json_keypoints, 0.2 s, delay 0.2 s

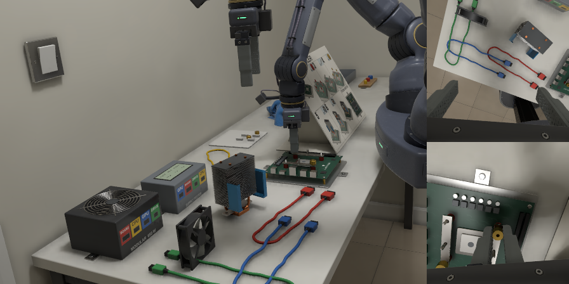R 391 -92 55, 0 0 -100, -2 -100 0, 14. L 444 303 342, 0 0 -100, 0 -100 0, 110. Base. Camera 320 1186 500, 22 -93 -31, -98 -20 -10
{"right": {"points": [390.6, -91.8, 175.2, 391.1, -74.8, 55.2, 390.5, -108.7, 55.2]}, "left": {"points": [443.8, 302.8, 462.5, 443.6, 237.9, 342.4, 443.6, 367.9, 342.5]}, "base": [0.0, 0.0, 0.000]}

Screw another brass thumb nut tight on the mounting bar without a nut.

{"right": {"points": [391.7, -93.6, 173.7, 403.9, -85.7, 53.7, 379.2, -101.1, 53.7]}, "left": {"points": [443.7, 302.9, 462.5, 443.5, 238.0, 342.5, 443.5, 368.0, 342.6]}, "base": [0.0, 0.1, 0.000]}
